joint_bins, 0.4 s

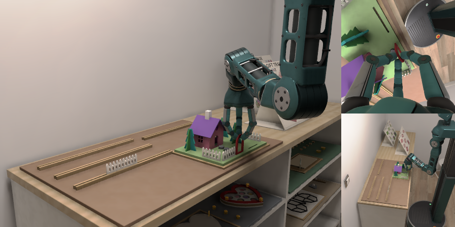R joints 36 -7 117 -21 -78 -151, 301 -212 883, -5 1 -100, -39 92 3, 9, tips 0 -11 152, 13 8 153, -9 5 152. Torso joints 766. Base. Camera -107 744 1193, 56 -80 -23, -82 -57 -1

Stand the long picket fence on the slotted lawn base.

127 129 135 128 121 126 37 128 126 129 128 128 129 126 130 129 128 128 128 128
